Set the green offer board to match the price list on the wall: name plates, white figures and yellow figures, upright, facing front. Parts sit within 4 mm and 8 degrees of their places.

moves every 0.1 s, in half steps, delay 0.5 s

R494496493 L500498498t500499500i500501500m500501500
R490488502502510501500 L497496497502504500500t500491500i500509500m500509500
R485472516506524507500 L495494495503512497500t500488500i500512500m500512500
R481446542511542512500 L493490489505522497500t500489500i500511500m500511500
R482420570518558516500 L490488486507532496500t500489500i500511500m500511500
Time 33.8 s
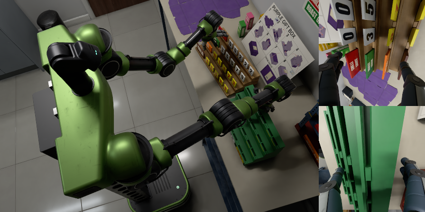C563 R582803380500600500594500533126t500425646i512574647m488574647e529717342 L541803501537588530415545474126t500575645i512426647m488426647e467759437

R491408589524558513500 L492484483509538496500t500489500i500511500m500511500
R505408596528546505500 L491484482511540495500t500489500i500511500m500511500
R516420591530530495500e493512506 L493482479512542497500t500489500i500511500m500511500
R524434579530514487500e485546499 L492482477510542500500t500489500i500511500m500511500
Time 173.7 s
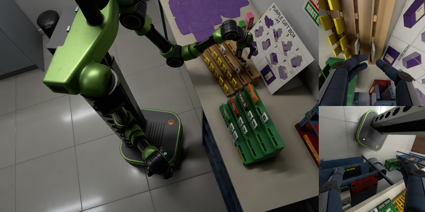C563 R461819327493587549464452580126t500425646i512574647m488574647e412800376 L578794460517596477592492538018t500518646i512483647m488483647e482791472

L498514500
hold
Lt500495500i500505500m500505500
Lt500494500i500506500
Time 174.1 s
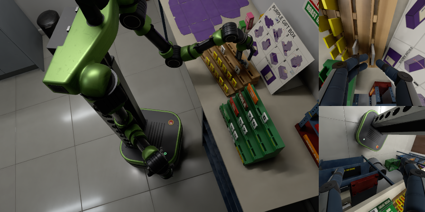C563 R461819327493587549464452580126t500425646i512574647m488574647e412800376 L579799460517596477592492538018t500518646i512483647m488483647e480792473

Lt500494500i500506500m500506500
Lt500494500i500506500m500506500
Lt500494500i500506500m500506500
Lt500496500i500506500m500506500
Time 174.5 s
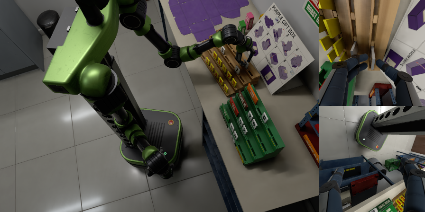C563 R461819327493587549464452580126t500425646i512574647m488574647e412800376 L579802460517596477592492538018t500518646i512483647m488483647e478793473

L498500500t500496498i500504498m500503498
Lt500490495i500507496m500507496
Lt500485492i500510494m500510494
Li500511494
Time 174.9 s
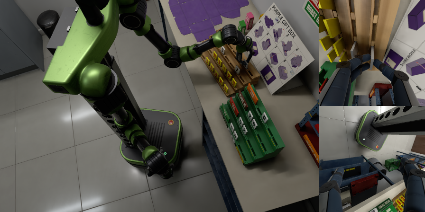C563 R461819327493587549464452580126t500425646i512574647m488574647e412800376 L579802460517596477592492538004t500511646i512490647m488489647e478793473

Lt500486493i500512495m500511495
hold
hold
hold
L498494500
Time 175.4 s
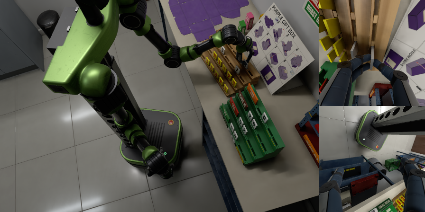C563 R461819327493587549464452580126t500425646i512574647m488574647e412800376 L579802460517596477592492538001t500509646i512491647m488491647e478793473

L498474500
L498446499
L502418483
L507402463498502500500
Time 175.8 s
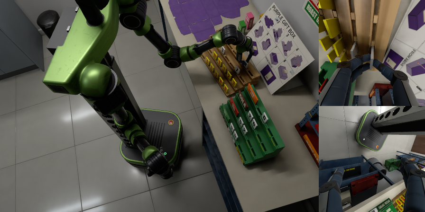C563 R461819327493587549464452580126t500425646i512574647m488574647e412800376 L579802460517596477592492538001t500508645i512491647m488491646e478793473

L518402432496504501500
L528414406495508503500
L535432384495508503500
L539444375495510503500
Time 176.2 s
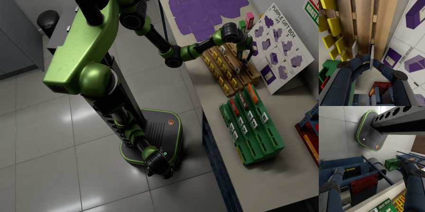C563 R461819327493587549464452580126t500425646i512574647m488574647e412800376 L579797460518596477592492538001t500508645i512491647m488491646e480792473

L536454370495510503500
L531456367493510504500
L520458365493510504500
L510460364492510502500
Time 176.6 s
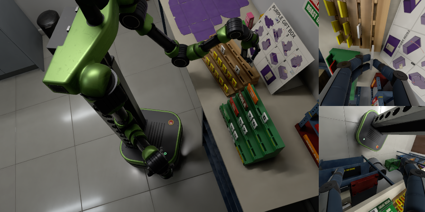C563 R461819327493587549464452580126t500425646i512574647m488574647e412800376 L582782448516596475593494536001t500508645i512491647m488491646e490786468

L497462363492510502500
L485464364493510504500
L473468365493508504500
L465476366493508504500
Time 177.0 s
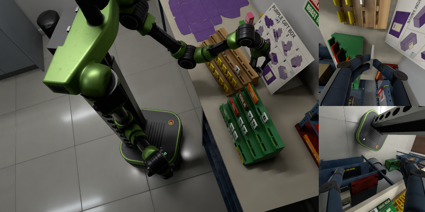C563 R461819327493587549464452580126t500425646i512574647m488574647e412800376 L588774426512595471595497530001t500508645i512491647m488491646e500777458

L462496378
L466518395496504501500
L475536430
L485544463
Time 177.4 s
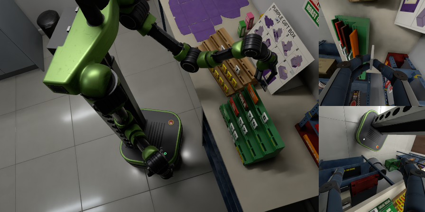C563 R461819327493587549464452580126t500425646i512574647m488574647e412800377 L588769405509594468597500526001t500508645i512491647m488491646e504770447

L493534487
hold
hold
hold
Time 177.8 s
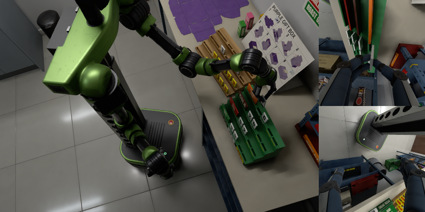C563 R461819327493587549464452580126t500425646i512574647m488574647e412800377 L582768382506593465598502522001t500508645i512491647m488491646e503766437

hold
hold
hold
L497498505
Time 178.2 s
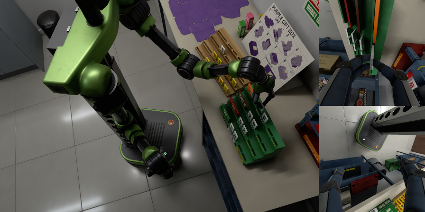C563 R461819327493587549464452580126t500425646i512574647m488574647e412800377 L580773379506593464598503522001t500508645i512491647m488491646e500768436

hold
L497498505
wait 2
L499510502501498498500
L499520504501496498500t500487494i500513494
L498524507501496498500
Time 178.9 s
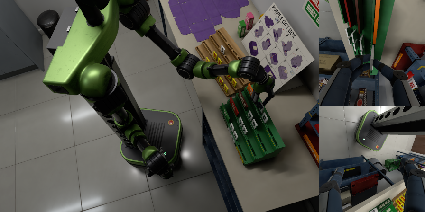C563 R461819327493587549464452580126t500425646i512574647m488574647e412800377 L580774379506593464598502522001t500508645i512491647m488491646e500768436

L496518509501496498500
L498512507503498497500
L497510503506498499500
L499514496513500501500
L500518492515500502500
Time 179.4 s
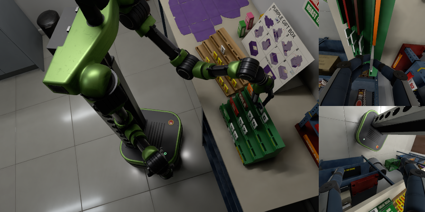C563 R461819327493587549464452580126t500425646i512574647m488574647e412800377 L580776379507593465597501523001t500508645i512491647m488491646e499769436

L501516494513500503500
hold
L498500500
L497500503502500500500
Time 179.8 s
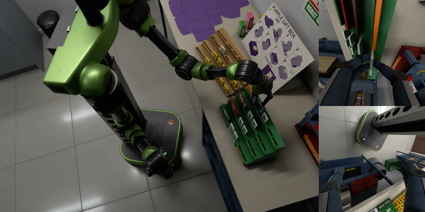C563 R461819327493587549464452580126t500425646i512574647m488574647e412800377 L580778380508594466597500524001t500508645i512491647m488491646e498770437

hold
hold
hold
Lt500494497i500507497m500506498
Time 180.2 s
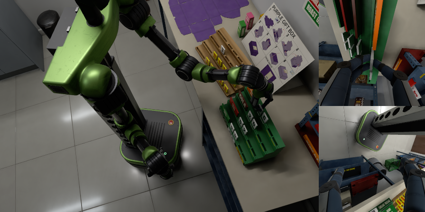C563 R461819327493587549464452580126t500425646i512574647m488574647e412800376 L581781378507596473597500524001t500508645i512491647m488491646e498768434

L497498503t500501500i500501500m500501500
L497496503t500501500i500498500m500498500
L497490503t500502500i500497500m500497500
L497472503t500503500i500496500m500496500
L495456505t500499500i500500499m500500499
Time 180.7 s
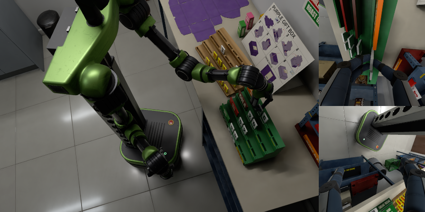C563 R461819327493587549464452580126t500425646i512574647m488574647e412800377 L580781378507596474597499524001t500508645i512491647m488491646e498768434

L486454518t500506500i500495500m500495500
L472466536m500496500
L450484564500498498500
L433500587
